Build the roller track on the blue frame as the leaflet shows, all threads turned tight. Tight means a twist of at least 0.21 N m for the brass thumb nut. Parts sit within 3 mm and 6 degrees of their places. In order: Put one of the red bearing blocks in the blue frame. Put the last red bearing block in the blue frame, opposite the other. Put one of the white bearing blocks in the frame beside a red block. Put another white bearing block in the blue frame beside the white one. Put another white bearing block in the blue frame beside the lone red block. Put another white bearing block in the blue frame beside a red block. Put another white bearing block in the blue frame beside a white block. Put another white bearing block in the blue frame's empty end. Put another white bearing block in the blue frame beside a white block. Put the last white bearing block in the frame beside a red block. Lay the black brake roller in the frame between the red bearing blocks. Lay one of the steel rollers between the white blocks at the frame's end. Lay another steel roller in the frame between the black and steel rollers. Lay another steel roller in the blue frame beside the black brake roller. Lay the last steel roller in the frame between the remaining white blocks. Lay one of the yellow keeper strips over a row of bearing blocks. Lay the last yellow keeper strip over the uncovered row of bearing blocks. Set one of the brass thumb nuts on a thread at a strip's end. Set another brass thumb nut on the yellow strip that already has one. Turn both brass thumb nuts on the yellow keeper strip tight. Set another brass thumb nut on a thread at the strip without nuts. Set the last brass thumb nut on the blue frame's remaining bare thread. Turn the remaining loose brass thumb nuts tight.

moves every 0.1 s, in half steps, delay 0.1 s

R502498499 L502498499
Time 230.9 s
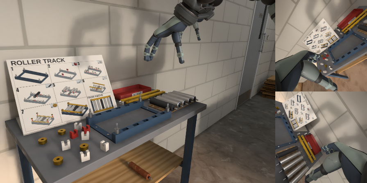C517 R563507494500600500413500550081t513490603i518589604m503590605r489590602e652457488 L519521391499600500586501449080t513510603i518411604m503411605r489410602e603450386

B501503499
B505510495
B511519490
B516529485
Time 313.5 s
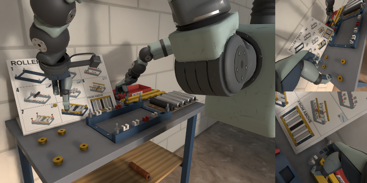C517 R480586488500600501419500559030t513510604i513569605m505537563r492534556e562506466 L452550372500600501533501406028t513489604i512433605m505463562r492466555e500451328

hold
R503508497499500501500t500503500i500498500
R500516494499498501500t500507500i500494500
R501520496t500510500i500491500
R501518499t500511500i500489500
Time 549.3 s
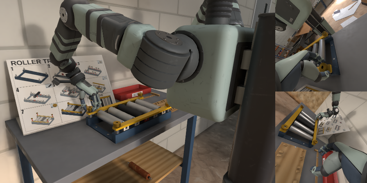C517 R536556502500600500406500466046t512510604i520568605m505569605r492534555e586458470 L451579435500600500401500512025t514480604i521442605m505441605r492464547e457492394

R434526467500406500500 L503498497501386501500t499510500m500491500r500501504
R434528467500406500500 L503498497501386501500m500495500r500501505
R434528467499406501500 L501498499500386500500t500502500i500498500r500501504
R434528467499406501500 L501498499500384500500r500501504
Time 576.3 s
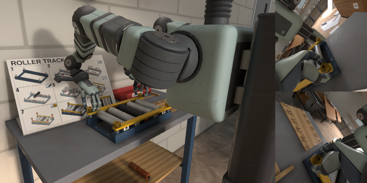C517 R504579488500600500587500451037t513515604i519564605m505564605r492534555e528497467 L451579436501600499414501551036t513485604i520436605m505436605r492466555e463496403

R503498497500504500500t500509500i500491500m500491500 L501498496501502501500t500491500i500509500m500509500
R503500500500506500500t500509500i500495500m500495500 L503500497501504501500t500495500i500505500m500505500
R503500500500506500500t500503500i500495500m500495500 L503498497500508500500t500496500i500505500m500505500
R504498499500512500500t500505499i499496499m500497499 L504498499500512500500t501491498i499504499m500504499
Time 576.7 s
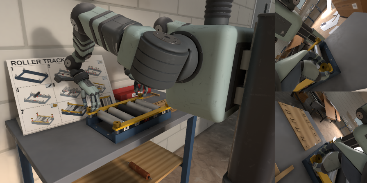C517 R504579488500600500585500448023t513522604i520557606m505557605r492534555e529497469 L451579435500600500415500552023t513479605i520443605m505443605r492466555e463494402

R503498497500528500500t502517494i498490497m500490496r500500498 L503498500500516500500t502476492i498511497m500510496r500500498
R503500497500566500500t503530487i498485494m500485493 L501498499500516500500t504465483i497517493m499515492
R503500497501598501500t504531486i498484494m499484493r500500497 L503498497500514500500t504467484r500500497
R503498497501612501500t504532486i498482494m499483493 L503498497500512500500t504468485i498519493m499516493
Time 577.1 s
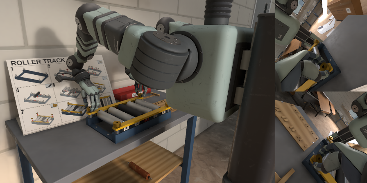C517 R504579488500600500571500429019t513523604i520555605m505556605r492534554e534496473 L451579436500600500420500560019t513476604i520444605m505446605r492466554e465494404

R501498496500614500500t504531486i497483494r500500498 L504498496500512500500t503470487m500515494r500500498
R501498496500614500500t504529487i497484494m500484493r500500498 L503498497500514500500t503471487i498518494m500514494r500500498
R501498496500614500500t504528488i497486495m500486494r500500498 L501498496500514500500t502472488i497515495m500512495r500500498
R500498497500614500500t503524491i498488496m500488495r500500498 L501498496501512499500t501476491i498512496m500509496r500500498
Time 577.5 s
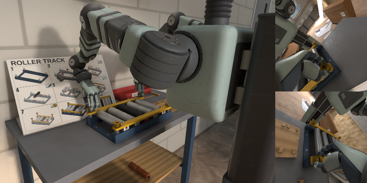C517 R504579488500600500496500400018t513523604i520553605m505555605r492534551e547489482 L452579436500600499426500568018t513476604i521445605m505447605r492466551e468494406

R499498496500614500500t503521493i498490497m500489496r500500498 L501498496501512499500t500480493i499511497m501507497r500500498
R499498496501614499500t502518494i498491497m500491496r500500498 L501498496500514500500t500483494i499510497m501506497r500499498
R500498497501614499500t502517495i499492498m500492497r500501498 L501498496500514500500t500485496i498509498m500506498
R500498497503614500500t502516495i499493498 L501498496500512500500r500499499
